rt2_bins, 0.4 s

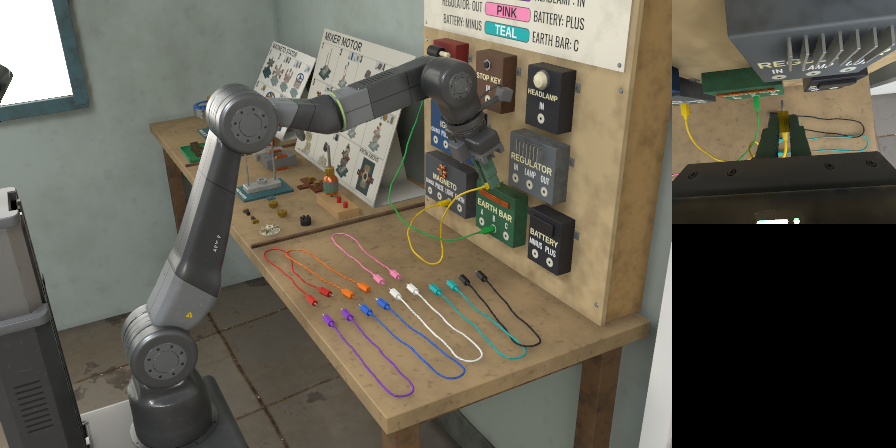R 716 -73 1040, 41 -1 -91, -2 -100 0, 12. Base. Camera -46 -1096 1541, 36 83 -42, 91 -42 -6

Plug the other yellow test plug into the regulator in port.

0 132 127 129 128 126 132 255 128 128 128
